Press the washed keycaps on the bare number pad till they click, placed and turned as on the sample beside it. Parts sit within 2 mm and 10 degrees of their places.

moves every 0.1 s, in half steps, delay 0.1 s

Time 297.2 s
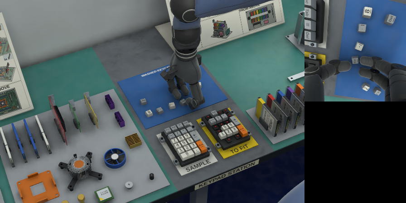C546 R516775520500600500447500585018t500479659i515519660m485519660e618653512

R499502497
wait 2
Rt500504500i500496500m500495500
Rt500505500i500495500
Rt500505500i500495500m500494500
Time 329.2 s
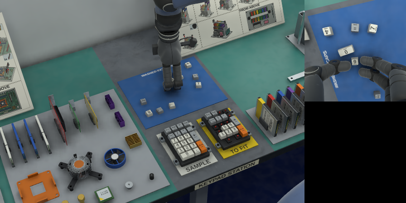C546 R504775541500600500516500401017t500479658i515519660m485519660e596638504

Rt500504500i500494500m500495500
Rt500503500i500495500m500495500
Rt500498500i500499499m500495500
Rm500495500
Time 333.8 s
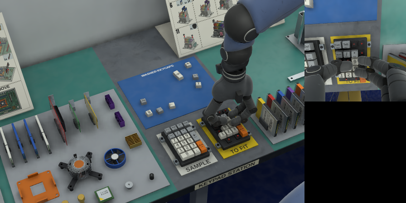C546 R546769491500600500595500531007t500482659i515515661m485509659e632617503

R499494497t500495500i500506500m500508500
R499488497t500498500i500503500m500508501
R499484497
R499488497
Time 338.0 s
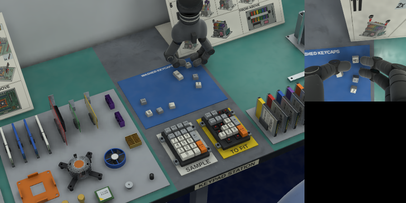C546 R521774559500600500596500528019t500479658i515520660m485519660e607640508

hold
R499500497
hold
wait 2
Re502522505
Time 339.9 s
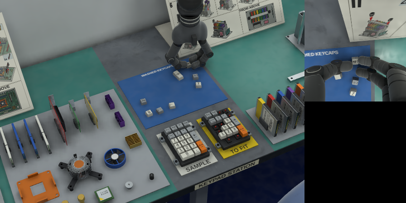C546 R521775559500600500596500528008t500482659i515515660m485511660e608643508

Rt500501500i500499500m500500499
Rt500504499i500497499m500500499
Rt500506500i500495500m500498500
Rt500502500i500499500
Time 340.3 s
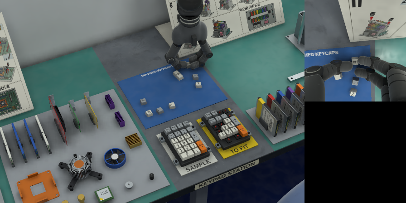C546 R521775559500600500596500528007t500483659i515515660m485509659e608643508

R499494497t500502499i500498499m500500501
R499490497t500503497i500496497m500500499
R499480497
R499470497t500504498i500494498m500498499
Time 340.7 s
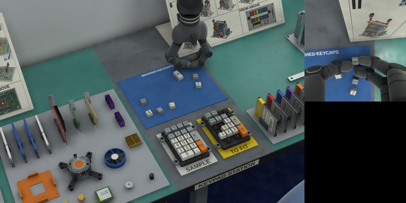C546 R521774559500600500596500528006t500484659i515516661m485508659e608642508

R500464491500504500500
R503462479500512500500
R506466461500524500500i500494497
R511474436500538500500
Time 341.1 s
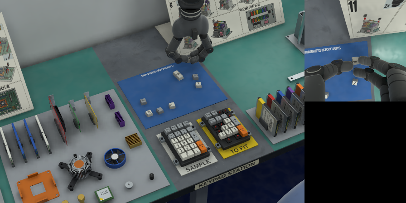C546 R522766554500600501598500518004t500484659i515516662m485506659e613637508

R516486412498550499500
R518496395498560499500
R517502388498566499500e545516509
R516502390498568499500
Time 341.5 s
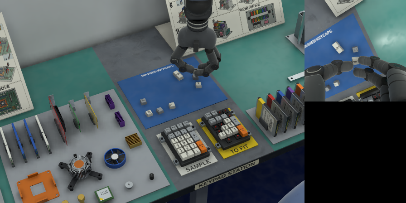C546 R526764536500600501598500481004t500484659i515516662m485506659e622638509

R516498390498566499500
R517500384498568499500
R521500381498568499500e526520506
R521498381498568499500e518516504
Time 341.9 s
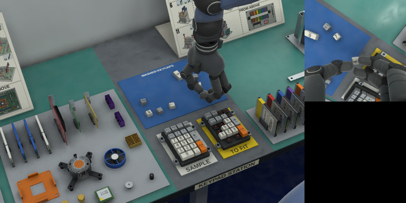C546 R530765511500600501576501435004t500484659i515516662m485506659e631641511

R519496389498564499500e507494499
R517500402498556499500e494480495
R513502424496544498500e495490497
R510504447496528498500e499506502
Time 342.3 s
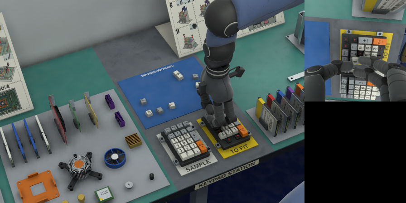C546 R535765489500600502539502408004t500484659i515516662m485506659e632639510

R507502472498516499500t500503499i500493496e505508503
hold
R500500496
R497498496
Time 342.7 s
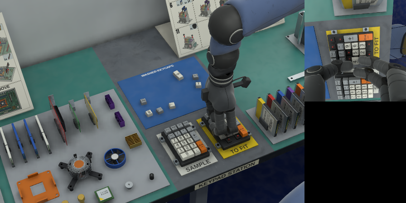C546 R536765484500600501529501404005t500484659i515515661m485506659e632640510

hold
hold
R499504497500496500500
R500508496500492500500
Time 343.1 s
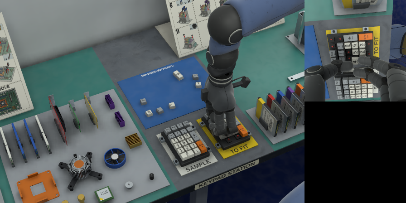C546 R536765484500600501530501404005t500484659i515515661m485506659e632640510

R500510496
R499510497
R499508497
R499506497
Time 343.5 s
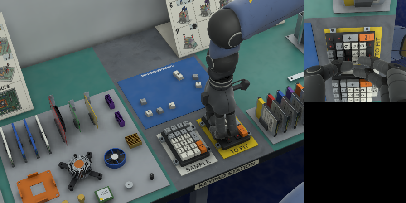C546 R536768483500600501532500405005t500484659i515515661m485506659e632641511

hold
R498500499
R498500499
hold
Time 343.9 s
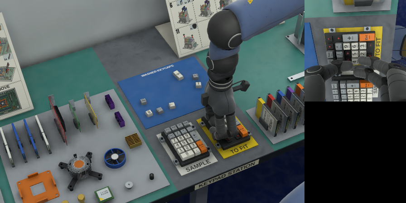C546 R536769483500600501532500405005t500483660i515515660m485506659e631642511

Ri500496498
Rt500501499i500499499
R499498497t500499500i500501500m500501500
R497496496t500497500i500502500m500503500
Rt500496500i500504500m500504500
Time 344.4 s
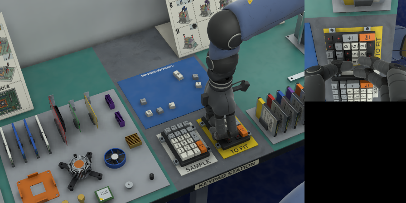C546 R536769483500600501532500405005t500483660i515515660m485506659e631642511

R500494496t500494499i500506500m500509500
R500492496t500497499i500503500m500511501
R497488496
R497484496t500501500
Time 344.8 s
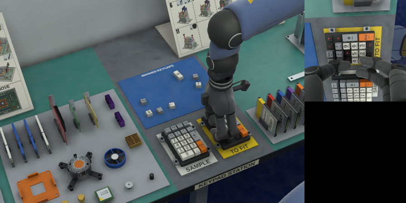C546 R536768483500600501532501405018t500478659i515520660m485516659e632641511

Rt500501500
hold
hold
hold
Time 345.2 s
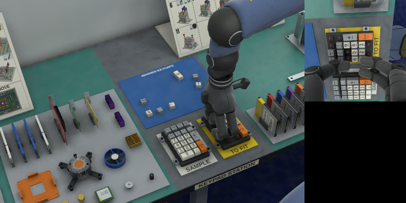C546 R536766483500600501532501405018t500479659i515520660m485519660e632641511

R512498484492500498500
R524498474487500496500
R519504480490500497500
R504510491
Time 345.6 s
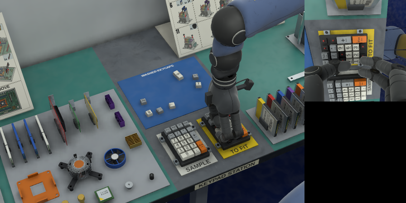C546 R540767480502600494532494406018t500479659i515520660m485519660e635642511

R497512496
R496510498e497504501
hold
hold
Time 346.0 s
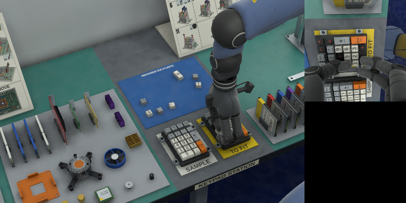C546 R540769480502600494532494406018t500479658i515520660m485519660e634643511

R497494496
R496484498504500500500
R490476506506500501500
R481474515508498502500
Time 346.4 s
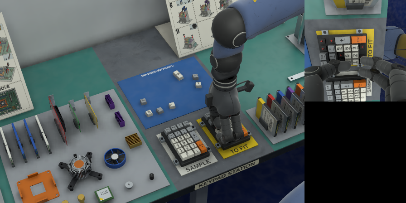C546 R539767480502600496532496405018t500479659i515520660m485519660e634642511

R466484532508498502500
R452494548505498503500
R441504565502496501500e460508500
R435510573502496501500e449510499
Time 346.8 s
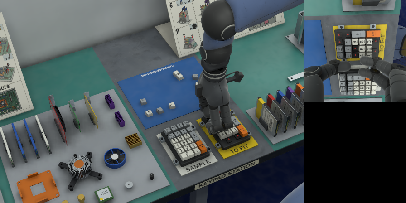C546 R531764489500600500534500406018t500479659i515520660m485519660e630640510

R432514576502496501500e445516499
R432516576502494501500e443520499
R439518570e445520498
R447518563502498501500
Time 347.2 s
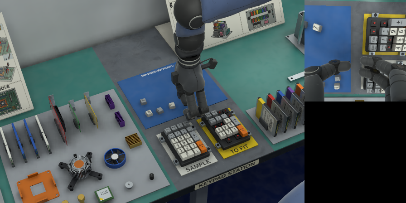C546 R516768506501600499538499407018t500479659i515520660m485519660e618642510

R461512543504498502500
R477506524504498502500
R491502509
hold
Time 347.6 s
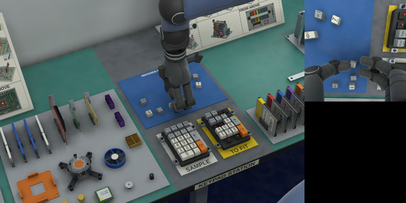C546 R509771514500600500539500408018t500479659i515520660m485519660e609645509

hold
hold
R496504500
R493510501
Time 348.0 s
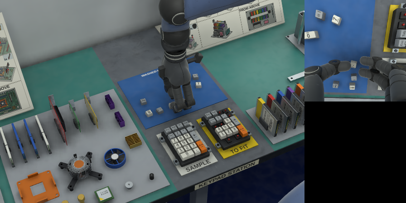C546 R508772515500600500539500408018t500479659i515520660m485519660e609646509

R494516499
R496514498
R497508496
hold
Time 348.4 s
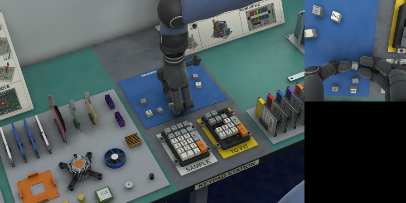C546 R507775515500600500539500408018t500479659i515520660m485519660e608648509

R499498497
hold
Rt500504500i500496500m500496500
Rt500505500i500495500m500495500
Rt500505500
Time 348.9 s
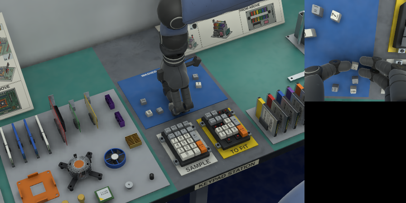C546 R507775515500600501539500408015t500480659i515518660m485518660e608648509

Rt500504500i500495500m500495500
Rt500499500i500495500m500500501
Ri500495500
Ri500495500m500500499
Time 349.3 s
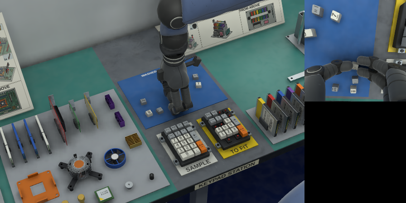C546 R507775515500600501539501408008t500483659i515512660m485515661e608648509

Ri500495500
Rt500502499i500500499m500498499
Rt500504498i500500499m500496499
Rt500506500i500499500m500495500
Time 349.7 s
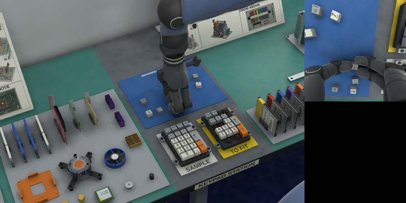C546 R507775515500600501539500408007t500482659i515508659m485515660e608648509

Rt500502499i500499500m500499499
R499492497t500503498i500498500m500497498
R499486497t500503497i500498499
R501474498t500504498i500497499m500495498
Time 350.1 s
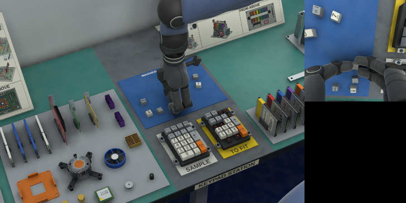C546 R507774515500600501539501408005t500484659i515507659m485516661e608647509

R502466496500498500500
R506464492500490500500
R516466486500478500500m500494497
R532472471498458499500e527464495
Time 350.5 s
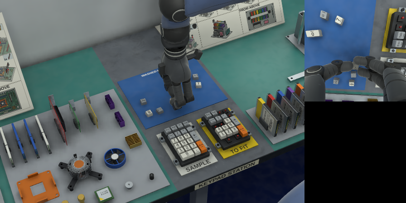C546 R509768514500600501544501410004t500484659i515505658m485516661e610644509

R549480455499438497500
R562488441501424498500
R570494434500414500500
R574498432498410499500e555468496
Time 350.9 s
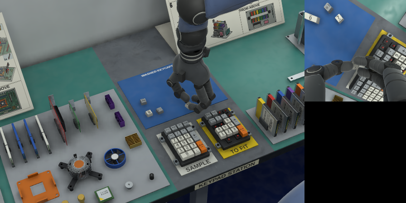C546 R521764504500600501582501443004t500484659i515505658m485516661e618634508

R577498433498408499500e553466493
R575500434498408499500e551470492
R569502436496412498500e546478493
R566502443499420497500e541482493
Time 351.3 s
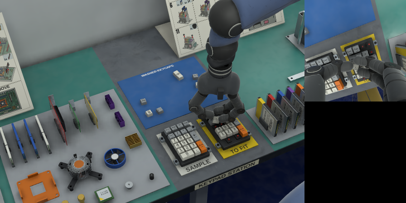C546 R538765490499600501600500510004t500484659i515505658m485516661e630626506

R558502450499430497500e536488495
R540502464498450499500e529494496
R524502478498470499500
R510502489
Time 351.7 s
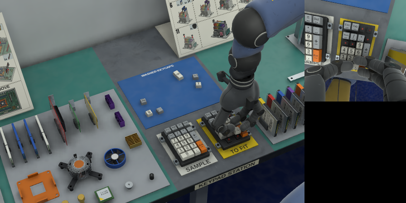C546 R550766482500600501585500553004t500484659i515505658m485516661e638622505

R502498496498498499500
hold
hold
R496502498500506500500
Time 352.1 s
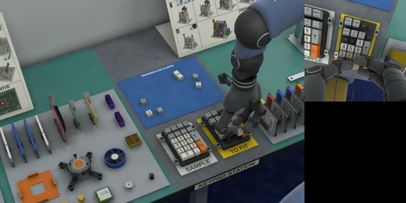C546 R551766481500600500583500556004t500484659i515505658m485516661e639622505

R496506500500510500500
R496508498
R498508499t500503499m500493496
R498510499
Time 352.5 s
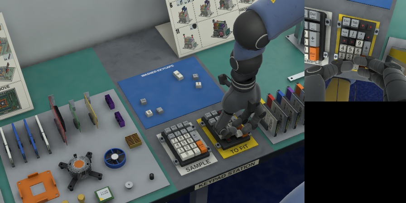C546 R550768481500600500585500552004t500484659i515505658m485516661e638624505

R499508497
R499504497
hold
hold
R499502497t500502499m500497499
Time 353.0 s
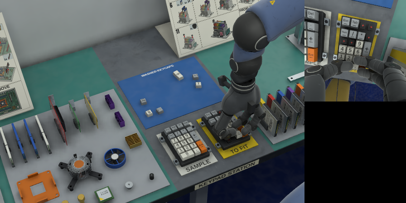C546 R550769481500600500585500552004t500484659i515505658m485516660e638625506

R499500497t500500501m500499500
Rt500498500i500502500m500502500
R499498497t500497500i500503500m500503500
R499496497t500495500i500505500m500505500
R499492497t500493500i500511500m500507500
R499488497t500496500i500511501m500503500
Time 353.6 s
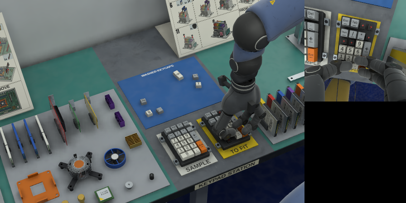C546 R550769481500600500585500552011t500480659i515509658m485519660e638625506

R497486496t500499500i500509502m500499500
R497488496t500501500m500498500
hold
Rt500501500i500501500
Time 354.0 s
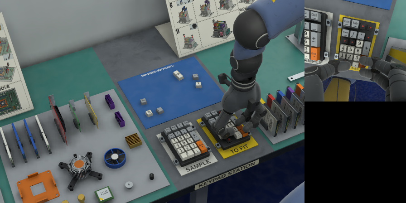C546 R550767481500600500585500552019t500478659i515518660m485520660e639624505

Ri500501500
R503498499501500498500
R517498502505500494500
R532498502508500488500
R523502503505500489500
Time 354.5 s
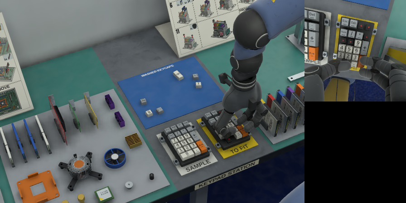C546 R552767482502600501585498552019t500479659i515519660m485520660e638623505

R504508500e490500502
R499512497
R499510497
R499506497
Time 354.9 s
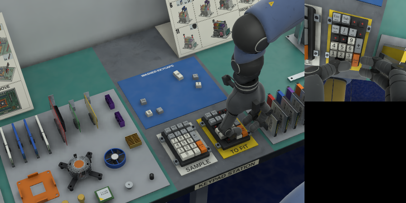C546 R555768482506600503585493552019t500479659i515520660m485520660e635622505

hold
hold
R498494499499500502500
R497484501498500504500
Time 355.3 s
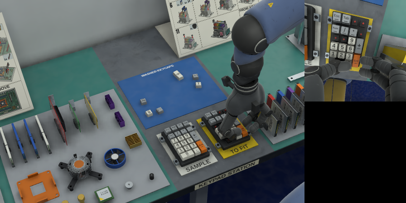C546 R555769482506600503585493552018t500479658i515520660m485520660e635622505

R493478510497500505500
R484478523497500505500
R469486545497500505500
R455496565497500505500e496510505
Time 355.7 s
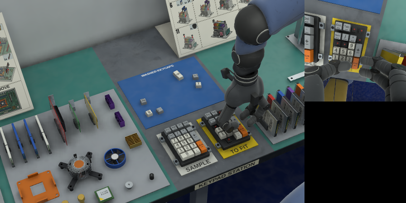C546 R552765487502600501585498552019t500479659i515520660m485520660e640622504

R444498582
R439496593500498500500
R440494600
R441492602e452510503
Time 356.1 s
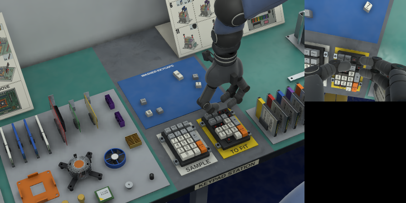C546 R538765509501600499585500553019t500479659i515520660m485520660e632625506

R440498595e443514503
R435504591504498502500e436522504
R430510597e425530503
R430510602
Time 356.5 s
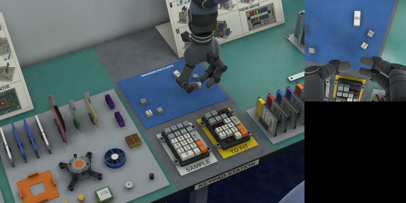C546 R526765527501600499584500554019t500479659i515520660m485520660e622627506

R438514590
R450516574
R468516547
R482512527504498502500
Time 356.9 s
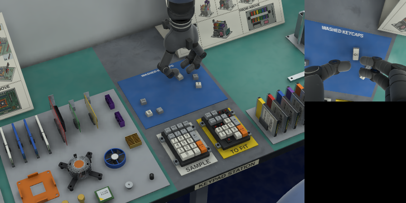C546 R513769546501600499584500554019t500479659i515520660m485520660e605634505

R491504509
hold
hold
R499498497
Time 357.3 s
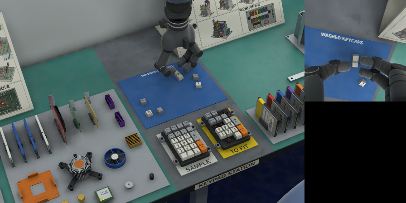C546 R512771549500600500584500555019t500479659i515520660m485520660e602636505

R499500497
R501506498500502500500
R503514499
R501518498
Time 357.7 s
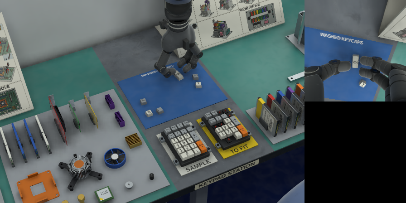C546 R512772549500600500584500554019t500479659i515520660m485520660e602637505

R500516500
R498508499
hold
hold
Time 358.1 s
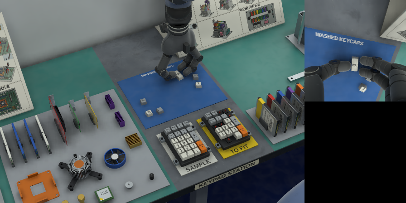C546 R512775549500600500584500554019t500479659i515520660m485520660e602639506

hold
Rt500505500i500495500m500495500
hold
Rt500505500i500495500m500495500
Rt500504500i500495500m500495500
